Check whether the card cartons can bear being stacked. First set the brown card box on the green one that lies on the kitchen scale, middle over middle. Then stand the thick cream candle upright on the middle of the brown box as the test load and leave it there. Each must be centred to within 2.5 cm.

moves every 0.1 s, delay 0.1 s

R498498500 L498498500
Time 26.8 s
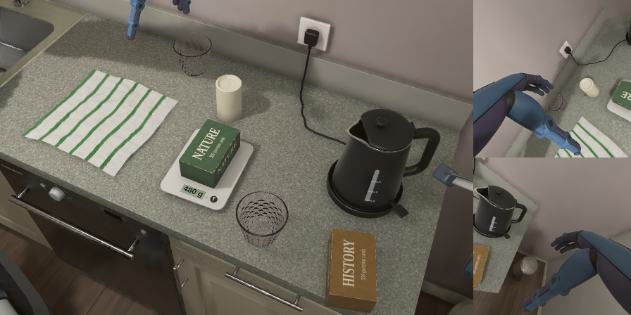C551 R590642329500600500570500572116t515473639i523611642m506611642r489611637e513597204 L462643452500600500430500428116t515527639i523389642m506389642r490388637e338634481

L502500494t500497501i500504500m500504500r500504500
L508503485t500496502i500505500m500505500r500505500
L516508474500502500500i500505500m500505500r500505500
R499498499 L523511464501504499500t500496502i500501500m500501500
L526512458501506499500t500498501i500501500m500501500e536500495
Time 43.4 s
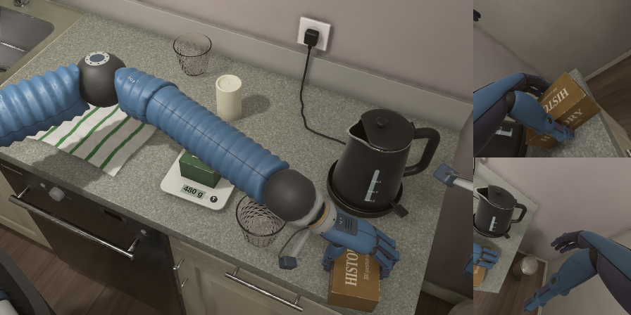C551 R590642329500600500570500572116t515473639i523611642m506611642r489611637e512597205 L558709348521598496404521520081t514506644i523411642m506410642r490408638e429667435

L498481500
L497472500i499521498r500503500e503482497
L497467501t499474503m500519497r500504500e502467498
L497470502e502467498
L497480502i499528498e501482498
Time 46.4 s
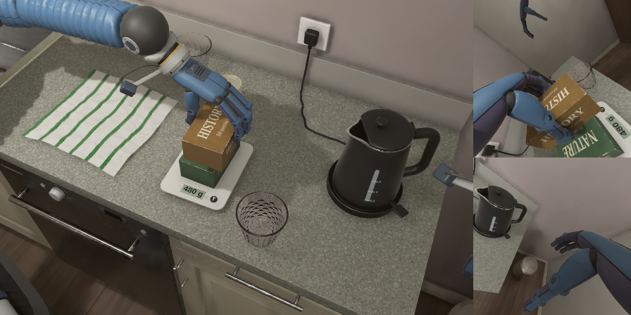C551 R589642329500600500570500572116t515473639i523611642m506611642r489611637e513597204 L490676408519598491411521540080t515506642i523411642m506411642r489410638e354654481

L494526514
L499518505
L500512501
L499506500
hold
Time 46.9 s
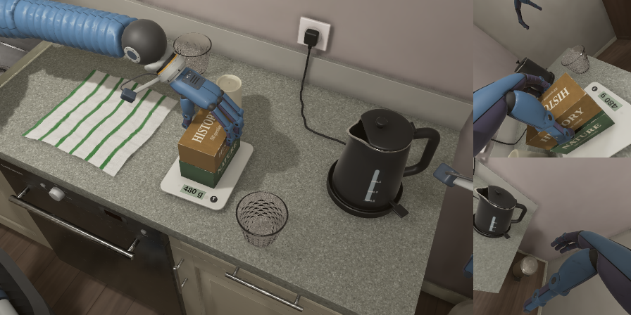C551 R590642329500600500570500572116t515473639i523611642m506611642r489611637e513597204 L488690415519598491411521541080t515506642i523411642m506411642r489410638e348661482

Lt499475502r501504499
hold
hold
L500500500t500471500i499522498m500516497r500504499
Lr501504500
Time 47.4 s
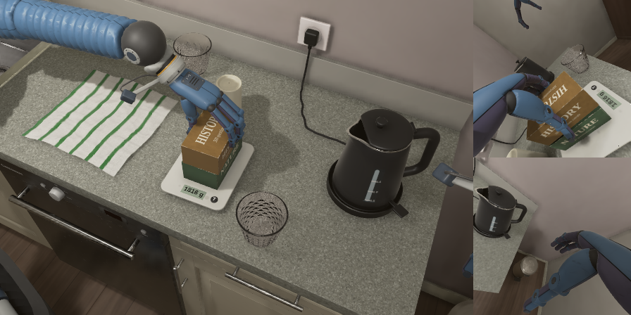C551 R590642329500600500570500572116t515473639i523611642m506611642r489611637e513597204 L488690416519598491411521541093t515510641i523402642m506403642r490402637e347662482

hold
L499500500t499483503i500519500m500515499r500503500
L498499500t501497501i500500501m500499501r499497500
L498497500t502501498i500491500m500492501r499495500
Lt502503497i500490500m500491501r500495500
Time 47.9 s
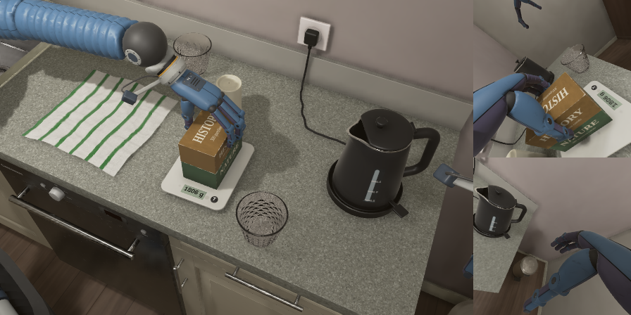C551 R590642329500600500570500572116t515473639i523611642m506611642r489611637e513597204 L488690416519598491411521541084t513507645i523408643m506407642r489403637e348662482

Lt501502496
Lt500501501i500498500m500498500r500498500
Lt500504500i500497500m500497500r500497500
Lt500510498i500494500m500494500r500494500
Lt500510498i500494500m500493500r500493500
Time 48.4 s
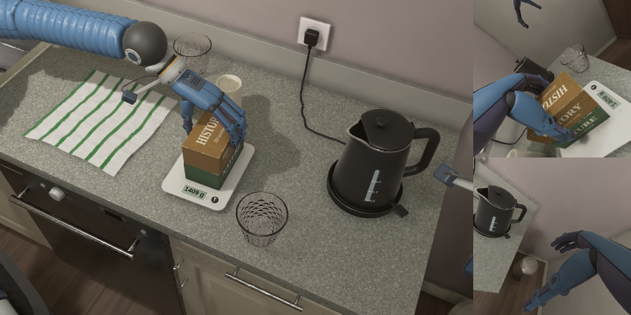C551 R590642329500600500570500572116t515473639i523611642m506611642r489611637e513597204 L488690416519598491411521541098t515512643i523398642m506399642r489398637e348662482

Lm500496500r500496500
L498497500i499500500m500499500r500499500
L498492500i500502500m500502500r500502500
L499485500i500503500m500503500
L499473500r500502500e506487499
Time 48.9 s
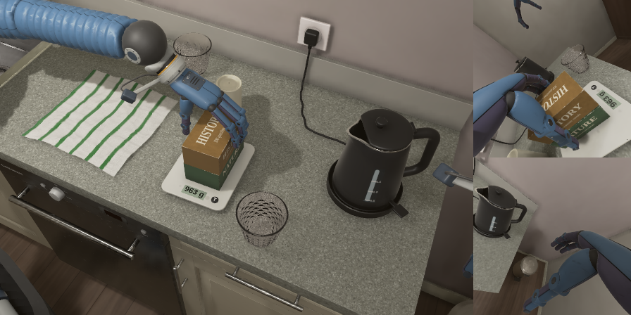C551 R590642329500600500570500572116t515473639i523611642m506611642r489611637e513597204 L488689416519598491411521541112t515521641i523394642m506394643r489393637e348661482

L499463501t500498500m500501499r500502500e505480499
L500458511500498500500t500495500i500504500m500503499r500505500
L502460523500497499500t500495500i500508500m500506500r500508500
L505473536499495499500t500494500i500505500r500505500
L507485546499494498500t500495502i500505500m500505500r500505500
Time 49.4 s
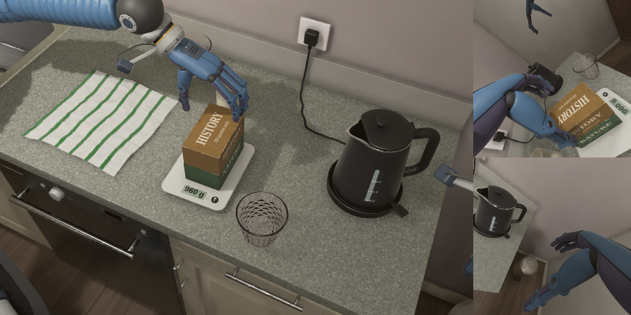C551 R590642328500600500570500572116t515473639i523611642m506611642r489611637e513597204 L489672420519598492410521539103t515517641i523399642m506398642r489399637e348653482

L507495550499493498500t500497503i500504500m500505500r500504500e493502501
L507501550500493498500t500497502i500502500m500501500
L507507548500493498500t500490502i500506500m500503500
L506515544500494498500t500499500i500501500m500501500
L504516534500496498500m500502500
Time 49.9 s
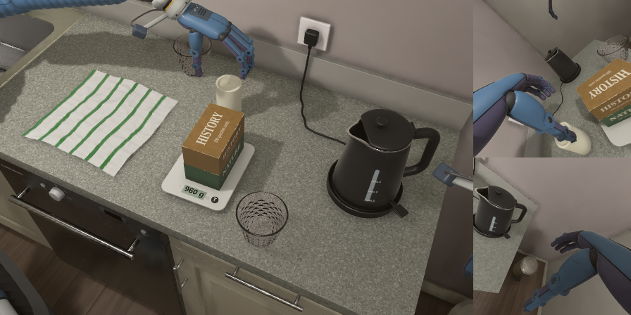C551 R590642329500600500570500572116t515473639i523611642m506611642r489611637e513597204 L493670446523597492407524528090t515509644i523405642m506404642r490405637e344654483

L502513522501498499500
L500506510
L499501502
hold
hold
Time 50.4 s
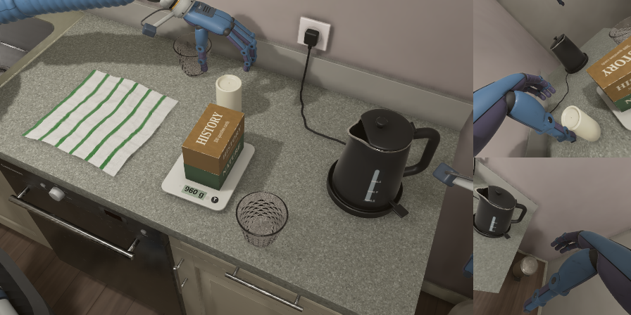C551 R590642329500600500570500572116t515473639i523611642m506611642r489611637e513597204 L495676457525597494406526524090t515511644i523406642m506406642r490405637e342659483

L499509500e501503500
L498520500e500508500
L498531500e498516500
L498535500i500502500m500502500r500502500e498519500
L498532500t500495498i500505500m500505500r500505500e498517500
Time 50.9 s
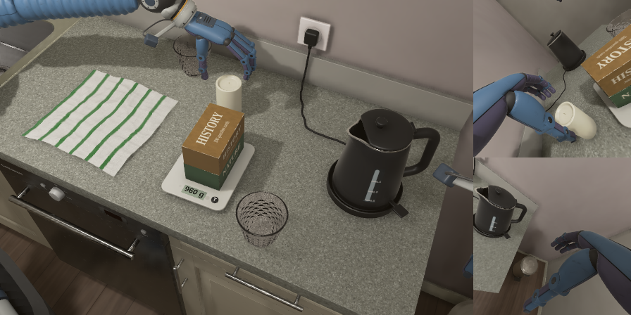C551 R590642329500600500570500572116t515473639i523611642m506611642r489611637e513597204 L495684457525597494406526524091t515511644i523406642m506406642r490405637e341662483

L498523500i500505500r500505500e501514499
L499516500i500505500m500505500r500505500e501510499
L499514500t500500499e501508499
L498509500r500502500
Lt500496498
